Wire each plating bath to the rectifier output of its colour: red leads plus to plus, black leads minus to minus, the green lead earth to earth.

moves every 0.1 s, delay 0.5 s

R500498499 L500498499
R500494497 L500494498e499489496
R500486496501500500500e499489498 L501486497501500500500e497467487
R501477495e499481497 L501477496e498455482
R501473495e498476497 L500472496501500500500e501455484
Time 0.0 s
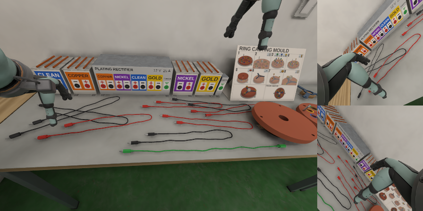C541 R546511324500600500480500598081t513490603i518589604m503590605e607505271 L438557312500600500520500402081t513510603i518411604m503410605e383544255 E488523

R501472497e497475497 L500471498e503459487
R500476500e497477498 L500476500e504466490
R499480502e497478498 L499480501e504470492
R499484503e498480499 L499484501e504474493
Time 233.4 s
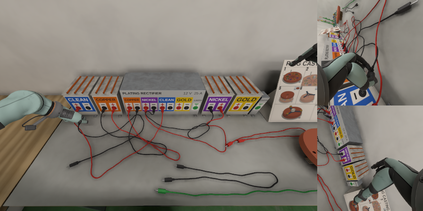C546 R602540323527596511464500593061t513489603i513589604m505537563e628522235 L409613339483590541402479506001t516470590i515451592m505462552e370558258 E500534

L500499507t501487493i502513492
L499499507
L500498507
L500498506
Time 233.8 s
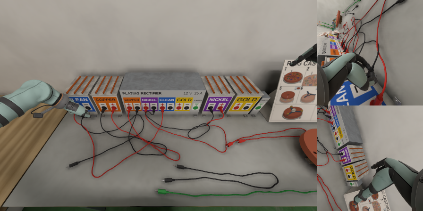C546 R602540323527596510464500593061t513489603i513589604m505537563e628522234 L409615348486592536403480514001t516470590i516451592m505462552e376562268 E500534

L500498504t501485492i502515491
Lt501483490i502517489
L500500503500500500500t501480488i503519487
Lt502479486i505521484
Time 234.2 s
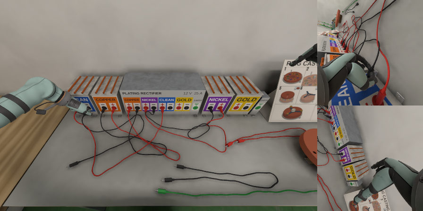C546 R602540323527596511464500593061t513489603i513589604m505537563e628522234 L409615352486592535403480515001t516470590i517451592m505462552e379563271 E500534

Lt502477484i506523481
Lt502475482i506525479
L499498501t501477484i506524481
L499498498t500480487i505522484
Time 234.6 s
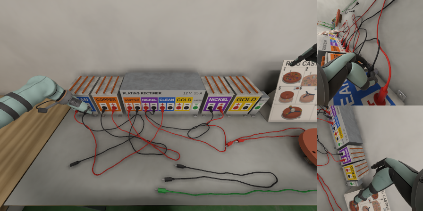C545 R602540323527596511464500593061t513489603i513589604m505537563e628522235 L409615354486592536403479515000t517470590i515451592m505462552e380564274 E500534

L499499494t500482489i505520486
L499499490t499485491i504518488
L500498490t499489494i503514491m500500499
Lt498493497i502510494m500499499
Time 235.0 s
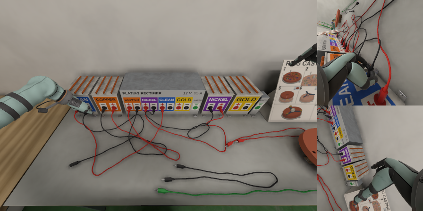C545 R602540323527596511464500593061t513489603i513589604m505537563e628522235 L409615353486592536403479515000t518469589i515451592m505462552e380564274 E500534

L500498497t498494498i502509495
Lt499493497m500500501
hold
hold
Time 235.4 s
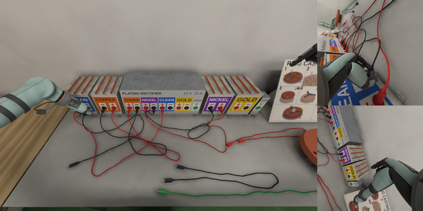C546 R602540323527596510464500593061t513489603i513589604m505537563e628522234 L409615351486592536403479515000t518469590i515451592m505462552e378563270 E500534

hold
L500498501502497500500
L500498503503493500500
L500498504503493499500
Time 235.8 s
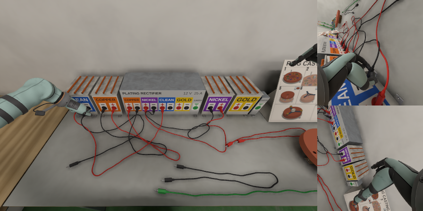C546 R602540323527596511464500593061t513489603i513589604m505537563e628522234 L409615350486592536403479515002t516470591i516451593m505461551e377563270 E500534

L500498505503495499500
L500498507502497500500
L500498507
L501499504
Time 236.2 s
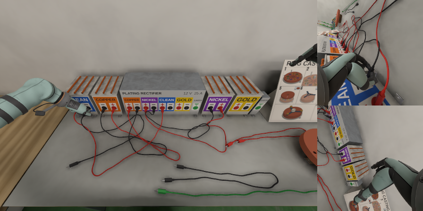C546 R602540323527596511464500593061t513489603i513589604m505537563e628522234 L409615350485592537403479511001t516470591i516451593m505462552e377563269 E500534

hold
Lt500490495i502511494
Lt500489494i502512493
L500499500t500485492i501515490
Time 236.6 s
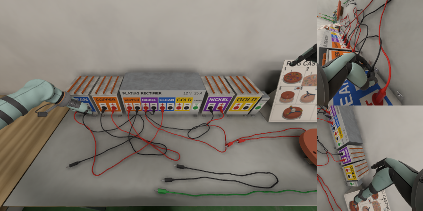C546 R602540323527596511464500593061t513489603i513589604m505537563e628522234 L409614353483591538402480504001t516470591i516451593m505462552e377563269 E500534

L500499501t502479486i501520484m500500501
L500498503t503475481i506524479
L500498505t504473479i507526476
L499499506t503473479i507527475
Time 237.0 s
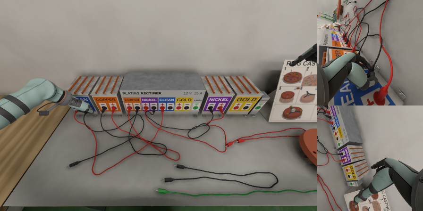C546 R602540323527596511464500593061t513489603i513589604m505537563e628522234 L409614354483591539402480504001t517470591i517451593m505462552e378564270 E500534

L499499507
L499499509t502474480m500500499
L499499510
L500499510
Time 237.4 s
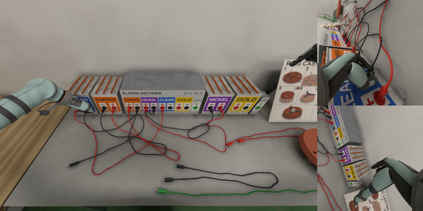C546 R602540323527596511464500593061t513489603i513589604m505537563e628522235 L409615355483591538402480504000t517469589i515451592m505462553e379564271 E500534

hold
hold
L501499506
hold
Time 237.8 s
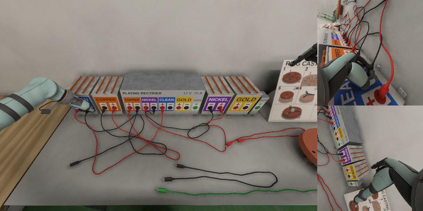C545 R602540324527596511464500593061t513489603i513589604m505537563e628522236 L409615357483591539402480504000t519467588i515450592m505462553e380565274 E500534

L501499505t500481487i505523482
L501499502t499493497i501510496
L501499499t500501500i500500501
L500499498i500499500
Lt500501500i500498500
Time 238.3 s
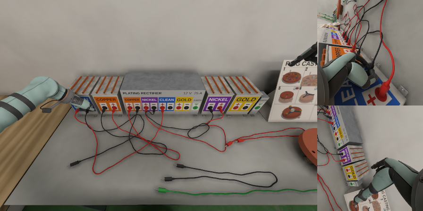C545 R602540324527596511464500593061t513489603i513589604m505537563e628522236 L409615359483591539402479504000t520466587i515450592m505462552e381565275 E500534

Li500498499
L501499498t499501500i500498499
L501499495501499500500
L501498491i500499500
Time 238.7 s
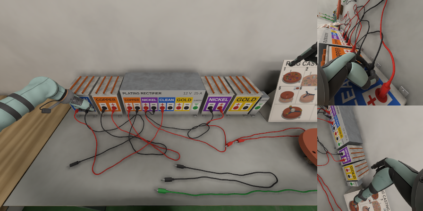C546 R602540324527596510464500593061t513489603i513589604m505537563e628522235 L409615357483591539402480504001t521469588i515450593m505462552e380565273 E500534

L501498489501499500500
L500498489501499500500t500500499
L501497489501499500500
L501498490501499500500m500500501
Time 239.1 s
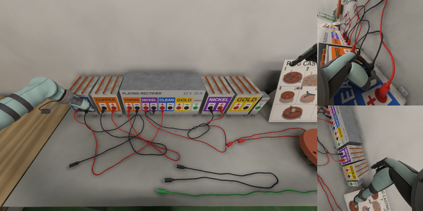C546 R602540323527596511464500593061t513489603i513589604m505537563e628522234 L409615357483591539402480504004t520471588i515447592m505462552e380565272 E500534

L500498494t498501502m500501504
Lt497502503m500502506
L500499499t496503503m500502506
Lm500500505
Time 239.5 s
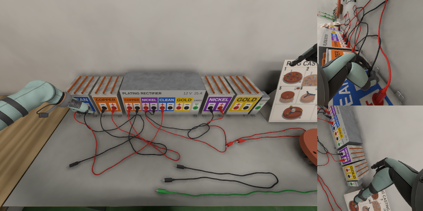C546 R602540323527596511464500593061t513489603i513589604m505537563e628522234 L409615352482590540402479502004t520471588i515447592m505462552e377564268 E500534

Lt497498501i500503500m500500505
Lt498495500i500506499
Lt499495500m500500502
Li501505500
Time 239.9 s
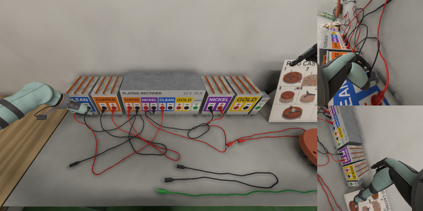C546 R602540323527596511464500593061t513489603i513589604m505537563e628522234 L409614351481590540402479501005t518472589i515447592m505464557e375563266 E500534

Lt500498500i500505500
Lt500498500i500499500
Lt501496497i501506496m500500499
Lt503483489i504517488m500500498
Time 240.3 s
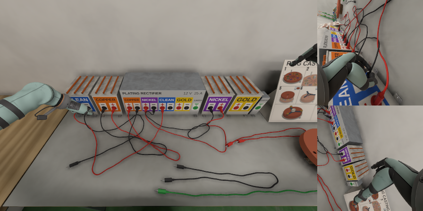C546 R602540323527596511464500593061t513489603i513589604m505537563e628522234 L409615351482590540402479501001t514471590i515450592m505464562e375563266 E500534

Lt505475479i507525478m500500497
Lt505474477i507525476m500500497
Lt505474478i506524477m500500497
Lt505475479i506524479m500500497
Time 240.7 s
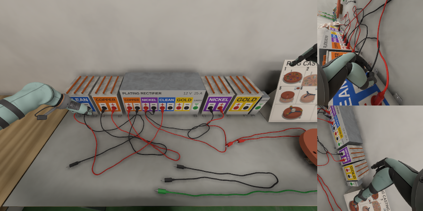C546 R602540323527596511464500593061t513489603i513589604m505537563e628522234 L409614351482590540402479501000t514469591i515452592m505464563e375563266 E500534

Lt504477483i505522482
Lt504479485i505520484m500500497
Lt503482488i504518487
Lt502485491i503516490m500500497
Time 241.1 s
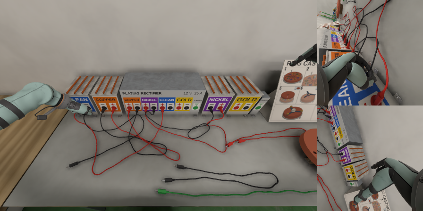C546 R602540323527596510464500593061t513489603i513589604m505537563e628522234 L409615351482590540402479501000t515466588i516456590m505464559e375563266 E500534

L500498499t502488493i503513492
L499498501m500499498
L499498502
L499498504t502485491i503515490m500499499
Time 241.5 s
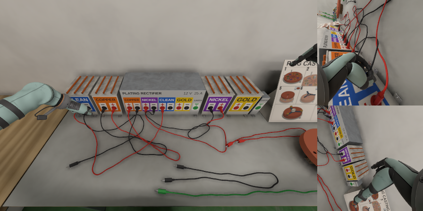C546 R602540323527596511464500593061t513489603i513589604m505537563e628522234 L409615351482590540402480501000t515466589i516455590m506464556e375563266 E500534

L499499505t503482489i504517488
L500500506t504480487i505519486
L500499508t504478484i505521483
L500499508t505476481i506523480
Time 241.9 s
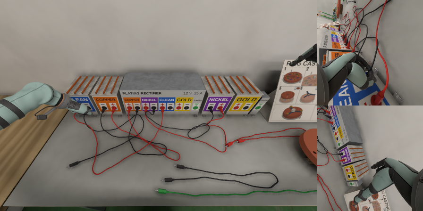C546 R602540323527596511464500593061t513489603i513589604m505537563e628522234 L409614351482590540402480501000t515467589i516456591m506463553e375563266 E500534

L500498507t505474479i506524478
Lt505474481i506523479
Lt505474478i506523477
Lt506473477i507524475
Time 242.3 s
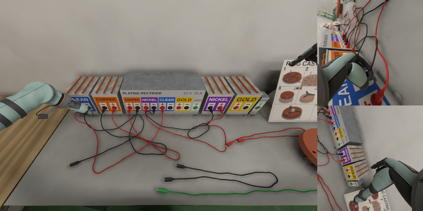C545 R602540323527596511464500593061t513489603i513589604m505537563e628522235 L409615353482590540402479501000t515467588i516456590m506463553e376564268 E500534

L502496505t506473476i507524474
hold
L502496502t504480484i505518483m500500502
L502496499t501496496i501502495m500501506
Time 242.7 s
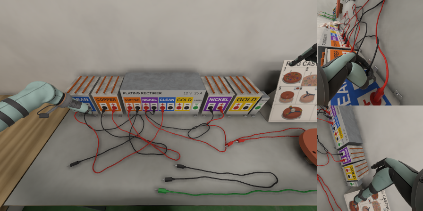C545 R602540323528596511464500593061t513489603i513589604m505537563e629522235 L409616354482590540402479501000t515465589i516458591m506463552e377564269 E500534

L502496498t500509500i499489500m500502507
L502496499t499511502i498488501m500500507
Lt499510502i498489501m500500505
Lt499508501
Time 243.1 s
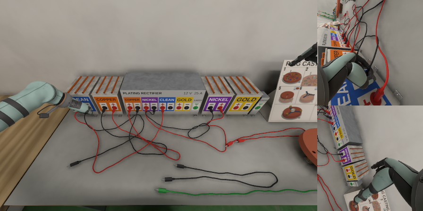C545 R602540324528596511464500593061t513489603i513589604m505537563e629522235 L409615354482590541402479501000t515464590i516458591m506463553e377564269 E500534

Lt499503500
Lt500501500i500500501
Lt500499500i500501500
hold
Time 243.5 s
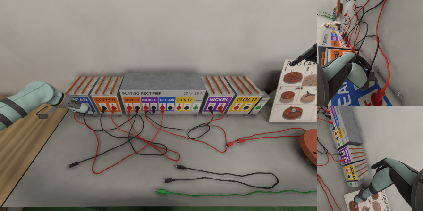C546 R602540323528596510464500593061t513489603i513589604m505537563e628522234 L409615353482590540402480501003t515472590i515449591m506464560e377564267 E500534

L501494496
L503485491
L504477484
L503473476
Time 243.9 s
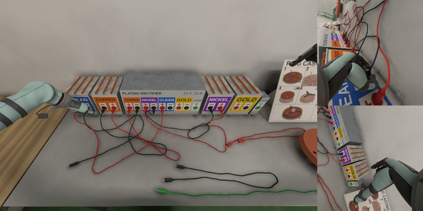C546 R602540323527596511464500593061t513489603i513589604m505537563e628522234 L409615353482590540402480501009t514476590i515445592m506464562e377564268 E500534

L501474468
L498478462e485472470
L496485464e488471470
L496491472e493480478
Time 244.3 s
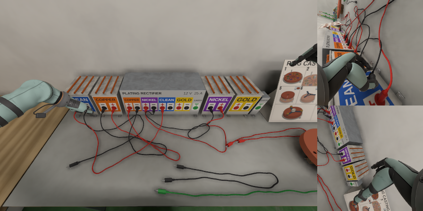C546 R602540323527596510464500593061t513489603i513589604m505537563e628522234 L410611350481590540402479501008t515476590i515446591m506464562e375562266 E500534

L497495482
hold
L500498498
hold
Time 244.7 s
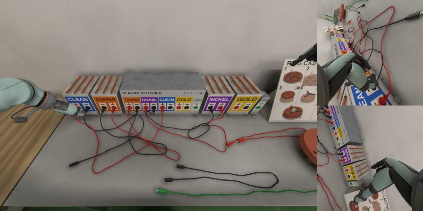C546 R602540323527596510464500593061t513489603i513589604m505537563e628522234 L410601336481589541402479500008t515476590i515446591m506464562e369551255 E500534

hold
hold
B500499500
B499494500
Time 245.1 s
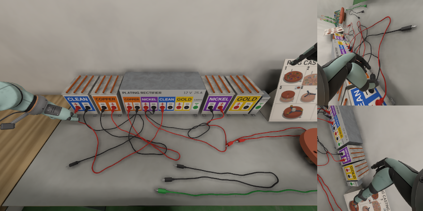C546 R602540323527596511464500593061t513489603i513589604m505537563e628522234 L409599330481590540402479501008t515476590i515446591m506464562e367544248 E500534

B498484500
B496472500
B495462500
B494453500
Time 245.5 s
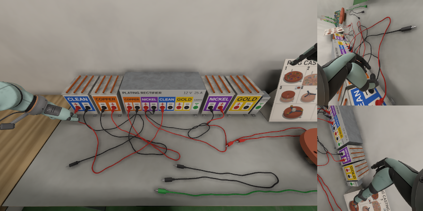C546 R602540323527596511464500593061t513489603i513589604m505537563e628522234 L409599330482590540402480501008t515476590i515446591m506464562e367544248 E500534

B493446500
B492441500
B492438500
B492437500
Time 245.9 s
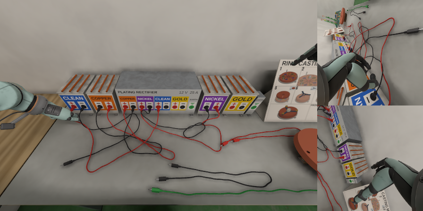C546 R603539323528595510464500593061t513489603i513589604m505537563e628522234 L410600329482590540402480501008t515476590i515446591m506464562e367544248 E500534

B492439500
B493443499
B493448499
B494456500
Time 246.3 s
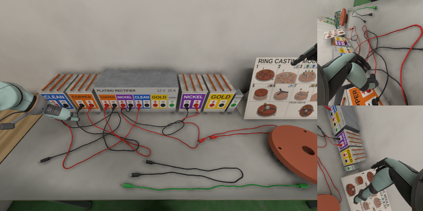C546 R602540323528596510464500593061t513489603i513589604m505537563e625522235 L409599330482590540402480501008t515476590i515446591m506464562e363544249 E500534

B496465500
B497476500
B498488500
hold
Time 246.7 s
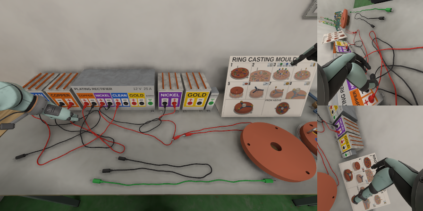C546 R602540323527596511464500593061t513489603i513589604m505537563e624522235 L408599330481590540402479501008t515476590i515446591m506464562e363544249 E500534

L496500499
hold
hold
hold
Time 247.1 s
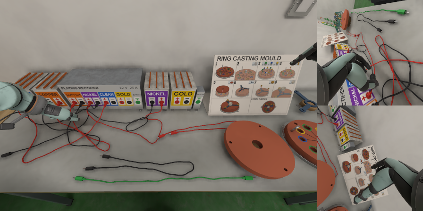C546 R601540323527596511464500593061t513489603i513589604m505537563e626522235 L408599330481590540402479501008t515476590i515446591m506464562e364544248 E500534

hold
hold
hold
L492499501501493499500t500503500i500497500
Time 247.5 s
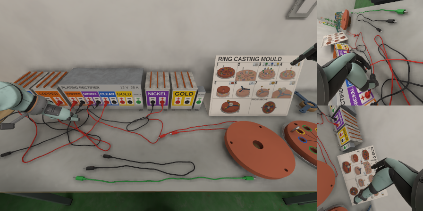C546 R602539323528596511464500593061t513489603i513589604m505537563e629522234 L409599330482590540402480501008t515476590i515446591m506464562e368544248 E500534

L484499503501485499500t499504500i499495500
L476499504501479498500
L471499505502474498500
L468499504502472498500t500501500
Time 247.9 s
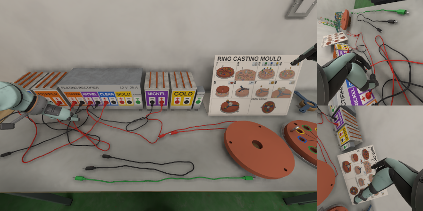C546 R602540323527596511464500593061t513489603i513589604m505537563e628522234 L409599330482590540402479501008t515476590i515446591m506464562e367544248 E500534

L468500502503471498500
L468502499503471498500
L468502497503471499500
L468504493503471499500
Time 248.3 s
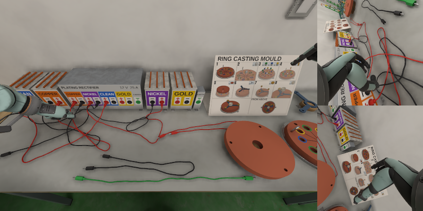C546 R602540323527596511464500593061t513489603i513589604m505537563e628522234 L400599332474590536405482476014t514479590i514441591m506464562e366541245 E500534

L468504490503471499500
L467505488503471500500
L468506486504471500500
L468508482503471500500
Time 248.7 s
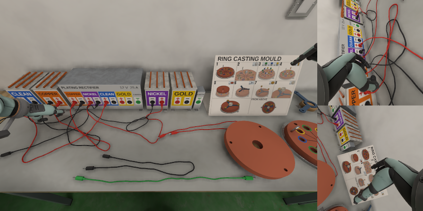C546 R602540323527596511464500593061t513489603i513589604m505537563e628522234 L385600332463590525424487436015t514480590i514441591m506464562e366536241 E500534

L467508479503470501500
L468509476503470501500
L468510473503471501500
L468511471503471502500
